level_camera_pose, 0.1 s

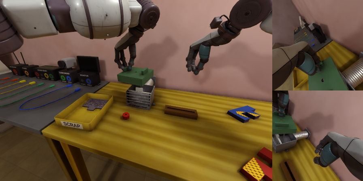R 272 136 496, -2 99 10, -18 -10 98, 15, tips 21 40 153, 30 76 154, 6 76 154. L -49 142 570, 4 100 4, 90 -2 -44, 6, tips 22 -43 153, 31 -68 155, 7 -71 155. Base. Head 5 27. Camera 354, 0 45 89, 100 0 0
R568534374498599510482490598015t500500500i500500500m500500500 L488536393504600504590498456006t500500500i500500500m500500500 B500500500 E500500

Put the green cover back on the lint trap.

R568534374498599510482489598015 L493537391504600505595498470000t506475491i498519492m499505498
